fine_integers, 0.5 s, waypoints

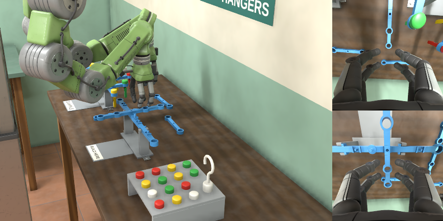R 377 23 973, -1 4 -100, -4 100 4, 32, tips 18 -24 146, 18 24 146, -18 25 146, -18 -24 147. L 481 254 960, 0 0 -100, -4 100 0, 32, tips 18 24 146, 18 -24 146, -18 -24 146, -18 24 146. Base. Camera -82 -1333 1584, 34 84 -41, 93 -38 0
37697,2316,97254,634,-31289,-578,3181,1845,-2367,14637,1842,2414,14641,-1842,2504,14630,-1842,-2421,14653,48148,25394,96021,700,-31394,-1,3203,1842,2419,14638,1842,-2384,14626,-1842,-2384,14627,-1842,2383,14624,0,0,0

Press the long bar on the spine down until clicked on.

33529,2404,97358,226,-31425,5,2953,1846,-2269,14640,1842,2269,14642,-1842,2284,14686,-1842,-2340,14655,48170,25361,96011,671,-31396,-6,3213,1842,2404,14635,1842,-2418,14635,-1842,-2417,14635,-1842,2415,14632,-39,-36,-3
